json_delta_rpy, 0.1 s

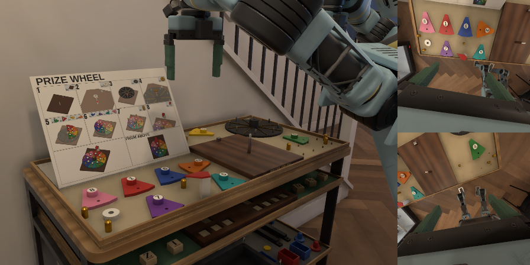R 363 40 337, 0 0 -100, 0 -100 0, 110. L 354 495 308, 0 0 -100, 0 -100 0, 110. Base. Camera -296 898 408, 80 -52 -30, -53 -84 2

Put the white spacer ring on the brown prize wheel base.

{"base": {"forward": 8.7, "left": 14.2, "turn_left": 1.4}}
